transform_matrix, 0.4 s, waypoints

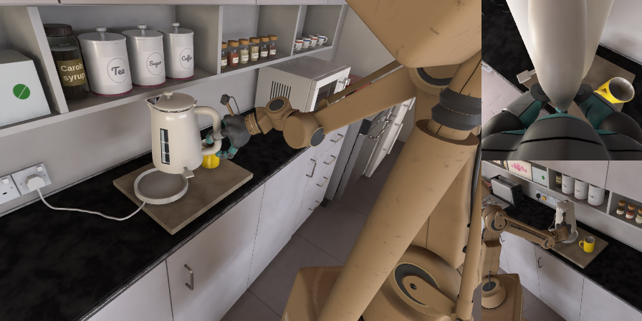R 482 398 244, 15 86 -49, 81 -39 -44, 25, tips 0 -7 117, 8 5 119, -46 26 116. Camera -219 412 651, 82 -13 -56, -9 -99 8
matrix: 0.569 0.809 0.149 0.482 0.331 -0.391 0.859 0.398 0.753 -0.440 -0.490 0.244; gripper: 0.025; thumb: 0.000 -0.007 0.117; index: 0.008 0.005 0.119; middle: -0.046 0.026 0.116

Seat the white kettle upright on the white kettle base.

matrix: 0.559 0.815 0.155 0.481 0.290 -0.367 0.884 0.398 0.777 -0.449 -0.441 0.246; gripper: 0.022; thumb: 0.007 0.012 0.099; index: -0.013 -0.015 0.090; middle: -0.031 0.010 0.114
